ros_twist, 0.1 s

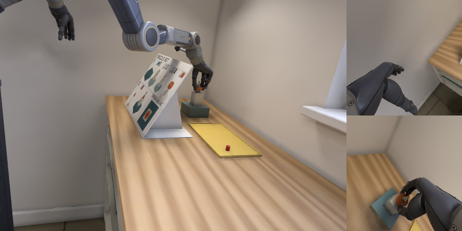R 674 -339 976, 0 1 -100, 91 -41 0, 29, tips 14 25 124, 24 70 125, 6 68 124, -10 40 60, -21 39 54. L 387 200 1131, 0 -1 -100, -91 -42 0, 96, tips 15 12 123, 21 -106 124, 4 -106 125, -13 -107 122, -28 -104 102. Base. Camera -421 -699 1184, 88 38 -30, 43 -90 12

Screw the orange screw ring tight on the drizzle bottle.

right_twist: {linear: {x: 0.000, y: 0.000, z: 0.000}, angular: {x: 0.01, y: 0.03, z: -1.72}}
right_gripper: {position: 0.014}
right_thumb: {thumb_x: 0.000, thumb_y: 0.000, thumb_z: 0.000}
right_index: {index_x: 0.000, index_y: 0.000, index_z: 0.000}
right_middle: {middle_x: 0.000, middle_y: 0.000, middle_z: 0.000}
right_ring: {ring_x: 0.001, ring_y: 0.009, ring_z: -0.014}
right_little: {little_x: -0.003, little_y: 0.010, little_z: -0.013}
left_twist: {linear: {x: 0.000, y: 0.000, z: 0.000}, angular: {x: 0.00, y: 0.00, z: 0.00}}
left_gripper: {position: 0.096}
left_thumb: {thumb_x: 0.000, thumb_y: 0.000, thumb_z: 0.000}
left_index: {index_x: 0.000, index_y: 0.000, index_z: 0.000}
left_middle: {middle_x: 0.000, middle_y: 0.000, middle_z: 0.000}
left_ring: {ring_x: 0.000, ring_y: 0.000, ring_z: 0.000}
left_little: {little_x: 0.000, little_y: 0.000, little_z: 0.000}
cmd_vel: {linear: {x: 0.000, y: 0.000}, angular: {z: 0.00}}
